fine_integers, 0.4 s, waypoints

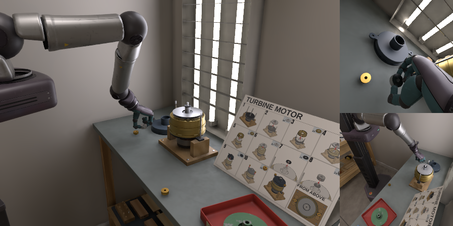R 605 53 54, 0 0 -100, 94 -33 0, 15, tips 17 25 107, 17 66 108, 7 44 67, -10 40 60, -21 40 54. Base. Camera -192 -754 572, 72 59 -37, 63 -78 -1
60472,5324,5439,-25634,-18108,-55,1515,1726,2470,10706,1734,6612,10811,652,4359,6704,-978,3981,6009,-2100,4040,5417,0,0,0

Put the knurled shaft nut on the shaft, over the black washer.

61228,1514,16126,-26423,-16977,82,15,1759,2919,10538,1859,5866,10528,652,4359,6404,-978,4081,5710,-2100,4040,5217,-15,9,2
